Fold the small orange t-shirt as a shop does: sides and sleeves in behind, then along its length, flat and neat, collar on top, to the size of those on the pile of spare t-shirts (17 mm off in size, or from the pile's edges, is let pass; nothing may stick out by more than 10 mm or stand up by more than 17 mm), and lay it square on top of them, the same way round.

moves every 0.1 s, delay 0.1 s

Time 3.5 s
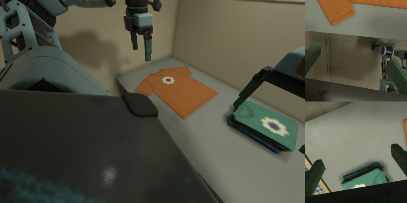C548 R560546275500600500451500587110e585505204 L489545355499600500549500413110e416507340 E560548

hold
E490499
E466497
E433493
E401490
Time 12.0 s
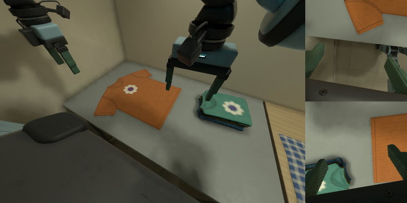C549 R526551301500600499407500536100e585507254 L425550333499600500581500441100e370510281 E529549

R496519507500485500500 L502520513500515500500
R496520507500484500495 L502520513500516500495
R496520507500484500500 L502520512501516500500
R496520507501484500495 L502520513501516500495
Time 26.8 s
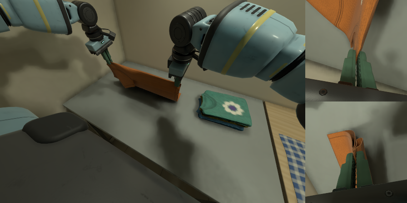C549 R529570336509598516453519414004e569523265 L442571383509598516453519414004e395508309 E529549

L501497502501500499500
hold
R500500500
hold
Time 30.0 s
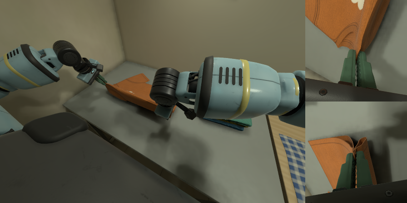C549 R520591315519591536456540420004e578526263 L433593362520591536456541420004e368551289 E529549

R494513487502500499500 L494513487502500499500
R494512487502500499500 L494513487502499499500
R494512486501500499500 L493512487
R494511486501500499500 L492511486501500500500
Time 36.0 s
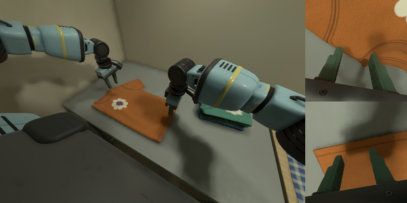C549 R526601323501600501452501412042e576541265 L440602370501600501452501412043e395518313 E529549

L501501502500500500500
hold
hold
R500504500 L498504501
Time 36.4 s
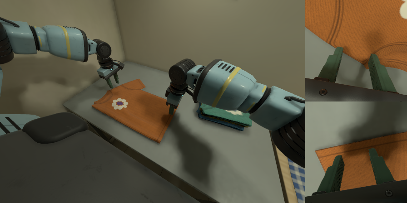C549 R527602325500600500452500412042e575542266 L441604372500600500452500412043e398519315 E529549

R500508501e499501500 L497508501
R500511501e498503501 L497511501
R500512502e497505501 L497512501
R500514501 L497513501
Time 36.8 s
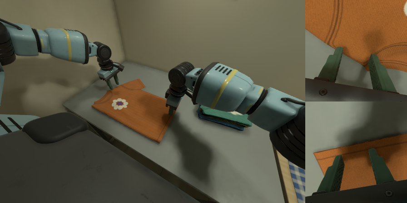C549 R527606325500600500452500412042e575543266 L440607372500600500452500412043e398520316 E529549

R499512500 L499512501
R500511500 L500512500
R500509500 L500509500
R500505500 L500505500
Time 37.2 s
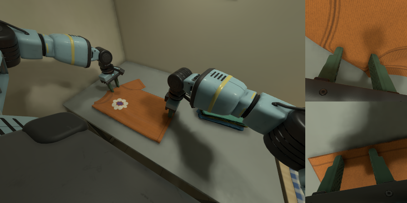C549 R527611326500600500452500412042e574546266 L439613373500600500452500412043e399522317 E529549

hold
hold
R500503500499500500490 L500503500500500500490
R500503500500500500490
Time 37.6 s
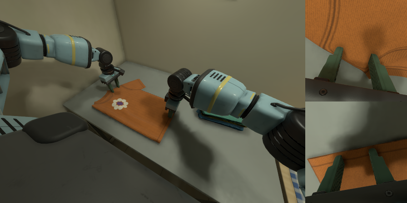C549 R527612326500600500452500412042e574546266 L439613373500600500452500412043e399522317 E529549

hold
R501503500500500500503
hold
R500503500500500500490 L500502500500500500490
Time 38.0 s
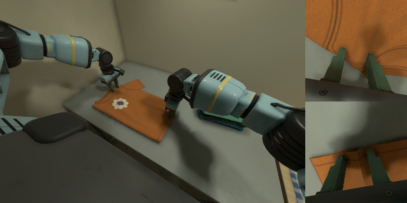C549 R527612326500600500452500412035e574547266 L440613373500600500452500412034e399522317 E529549

R500503500500500500490 L500502501500500500490
L500503501500500500503
hold
hold
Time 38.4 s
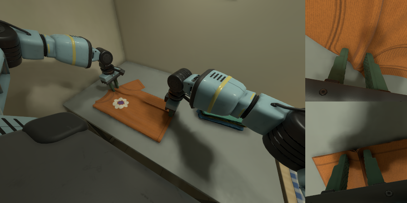C549 R527612326500600500452500412025e574547266 L440613373500600500452500412027e399522317 E529549

R501503500500500500491 L500502500500500500490
L500502500500500500490
L500503500500500500490
hold
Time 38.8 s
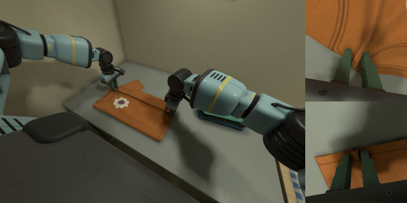C549 R527612326500600500452500412017e574547266 L440613373500600500452500412017e399522317 E529549

R501503501499500500495 L499502500500500500494
hold
hold
hold
